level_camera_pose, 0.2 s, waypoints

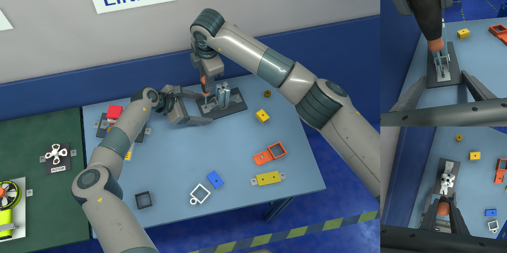R 26 942 603, 0 100 0, 38 0 -92, 27. L 17 1105 599, 70 67 24, 33 0 -95, 94. Base. Camera 1123, -3 90 43, 100 3 0
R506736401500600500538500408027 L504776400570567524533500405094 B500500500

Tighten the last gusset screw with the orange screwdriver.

R507732400500600500554500416017 L504776400570567524533500405088
